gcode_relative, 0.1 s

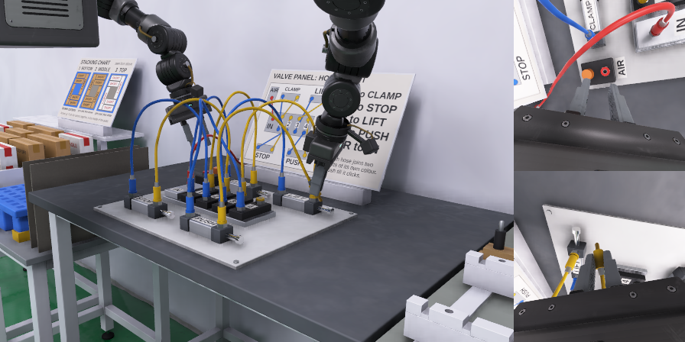R 509 -349 79, 8 30 -95, -92 -34 -19, 15. L 541 66 113, 17 -30 -94, -89 37 -27, 30. Camera -284 -935 345, 70 67 -23, 69 -72 1

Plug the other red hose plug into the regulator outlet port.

T1 G91 G1 X-7.4 Y16.2 Z2.0 A4.1 B2.3 C-2.2 S0.0
T2 G91 G1 X13.9 Y3.7 Z2.3 A3.5 B-1.3 C-4.2 S29.5
